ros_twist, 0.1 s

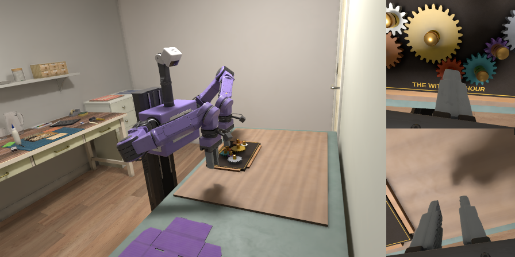R 503 -289 899, 0 0 -100, 2 -100 0, 27. L 420 -14 869, 0 0 -100, 5 -100 0, 0. Base. Camera 1012 -1064 1356, -58 76 -31, 81 57 -11

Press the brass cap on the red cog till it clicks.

right_twist: {linear: {x: 0.000, y: 0.000, z: 0.000}, angular: {x: 0.00, y: 0.00, z: 0.00}}
right_gripper: {position: 0.027}
left_twist: {linear: {x: 0.115, y: 0.084, z: 0.004}, angular: {x: 0.00, y: 0.00, z: 0.00}}
left_gripper: {position: 0.000}
cmd_vel: {linear: {x: 0.000, y: 0.000}, angular: {z: 0.00}}
